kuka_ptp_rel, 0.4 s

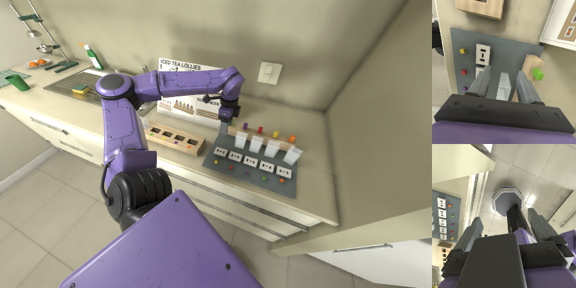R joints 150 63 73 120 79 139 -138, 327 -233 319, 0 0 -100, -57 -82 0, 94. L joints 138 70 45 108 70 106 112, 462 364 124, -1 1 -100, 91 41 0, 52. Torso joints 755. Head 46 50. Camera 103 56 567, 44 47 -77, 72 -69 0

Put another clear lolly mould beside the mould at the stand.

R: PTP_REL {A1 0.03, A2 -0.06, A3 0.11, A4 0.06, A5 0.10, A6 0.01, A7 0.14}
L: PTP_REL {A1 -4.47, A2 -7.94, A3 3.08, A4 -4.06, A5 4.56, A6 -3.63, A7 4.31}
